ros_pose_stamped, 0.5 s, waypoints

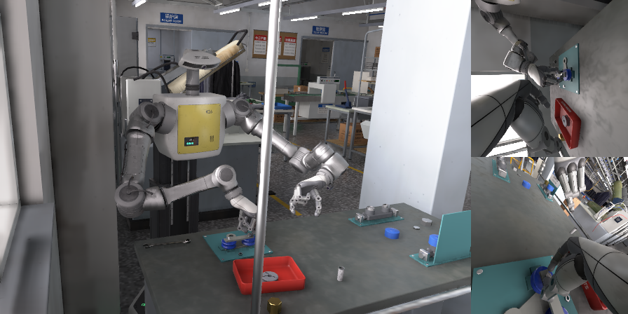R 568 -42 51, 0 -2 -100, 86 52 -2, 5, tips 17 37 122, 19 66 124, 7 49 68, -11 46 60. L 698 103 153, 56 -53 -64, 66 75 -4, 43, tips 12 -10 134, 16 -91 135, 7 -47 80, -11 -43 71. Camera 1575 -855 678, -78 57 -25, 58 81 4
right_pose: {position: {x: 0.5678, y: -0.0417, z: 0.0511}, orientation: {x: 0.492, y: 0.870, z: -0.011, w: 0.003}}
right_gripper: {position: 0.0045}
right_thumb: {thumb_x: 0.0174, thumb_y: 0.0368, thumb_z: 0.1225}
right_index: {index_x: 0.0187, index_y: 0.0664, index_z: 0.1239}
right_middle: {middle_x: 0.0072, middle_y: 0.0487, middle_z: 0.0683}
right_ring: {ring_x: -0.0107, ring_y: 0.0461, ring_z: 0.0603}
left_pose: {position: {x: 0.6978, y: 0.1028, z: 0.1529}, orientation: {x: 0.312, y: 0.851, z: -0.168, w: 0.389}}
left_gripper: {position: 0.0431}
left_thumb: {thumb_x: 0.0119, thumb_y: -0.0099, thumb_z: 0.1339}
left_index: {index_x: 0.0164, index_y: -0.0914, index_z: 0.1354}
left_middle: {middle_x: 0.0069, middle_y: -0.0472, middle_z: 0.0801}
left_ring: {ring_x: -0.0107, ring_y: -0.0431, ring_z: 0.0709}

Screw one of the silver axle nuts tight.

right_pose: {position: {x: 0.5687, y: -0.0438, z: 0.0538}, orientation: {x: -0.089, y: 0.996, z: -0.005, w: -0.004}}
right_gripper: {position: 0.0049}
right_thumb: {thumb_x: 0.0178, thumb_y: 0.0362, thumb_z: 0.1225}
right_index: {index_x: 0.0187, index_y: 0.0672, index_z: 0.1240}
right_middle: {middle_x: 0.0062, middle_y: 0.0473, middle_z: 0.0790}
right_ring: {ring_x: -0.0107, ring_y: 0.0430, ring_z: 0.0707}
left_pose: {position: {x: 0.6980, y: 0.1027, z: 0.1527}, orientation: {x: 0.312, y: 0.851, z: -0.168, w: 0.389}}
left_gripper: {position: 0.0434}
left_thumb: {thumb_x: 0.0121, thumb_y: -0.0092, thumb_z: 0.1335}
left_index: {index_x: 0.0164, index_y: -0.0919, index_z: 0.1353}
left_middle: {middle_x: 0.0069, middle_y: -0.0472, middle_z: 0.0802}
left_ring: {ring_x: -0.0106, ring_y: -0.0433, ring_z: 0.0706}
